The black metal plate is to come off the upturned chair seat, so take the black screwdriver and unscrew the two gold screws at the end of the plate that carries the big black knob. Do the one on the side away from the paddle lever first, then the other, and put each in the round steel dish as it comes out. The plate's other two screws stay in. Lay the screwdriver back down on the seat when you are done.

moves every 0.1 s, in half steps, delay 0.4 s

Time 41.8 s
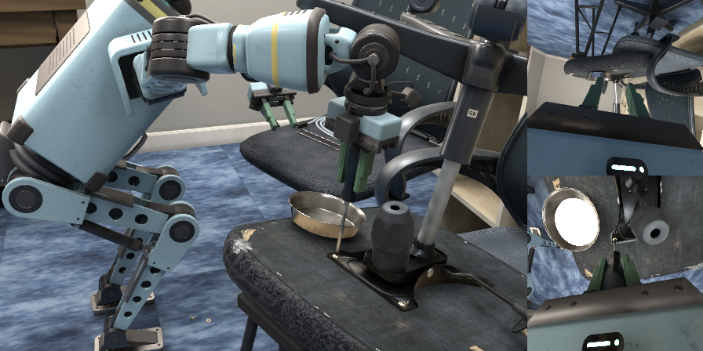C526 R538609461492600502563506423026e470562484 L515633582529550418594500534040e488615702

R501554499508430503500
R501554499507452504500
hold
hold
hold
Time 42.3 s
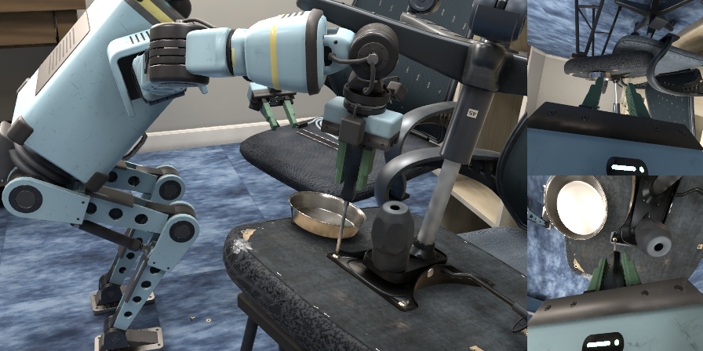C526 R538609461492600501590507458026e469564483 L515633582529550418594500534040e488615702

R501546499507448504500e503516494
R503536500511404503500
R500530500514388503500
R500524500514386500500
R499520501514388500500
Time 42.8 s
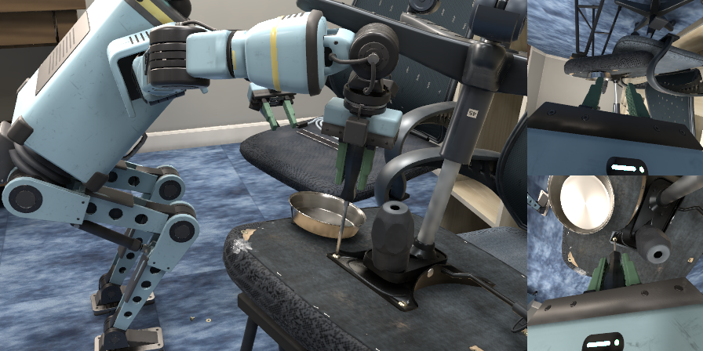C526 R538609461492600501597508476026e469565483 L515633582529550418594500534040e488615702

R499516501513390502500
R497514500514390500500e499504499
R497510500514392500500e499494501
R497508500513392499500e499502499
R497506500513390499500e503506497
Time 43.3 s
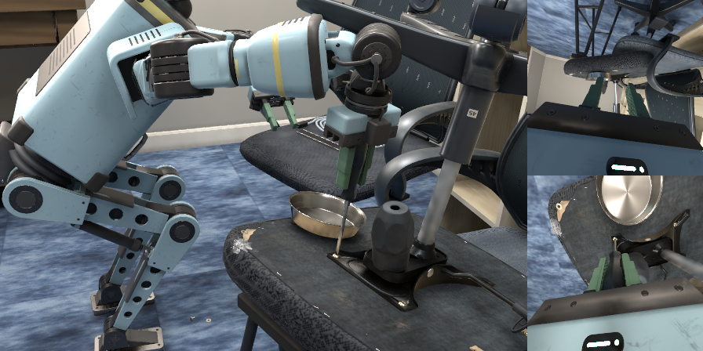C526 R537609462491600501571506571026e470569481 L516633581529550419594500534040e488615702

R497504500513390499500e503498500
R497504500511392500500
R496504499511392500500
R497504497513392502500e506506500
R497506497513392502500e504490504
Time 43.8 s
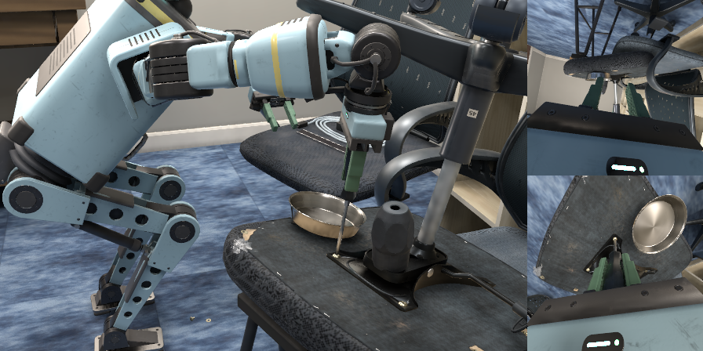C526 R537609461491600502478496597026e469568481 L516633581529550419594500534040e488615702

R497506497511392500500
R497506497511392500500
R500506497510392502500e506500503
R500506497510392502500e506490506
R500506497511392500500
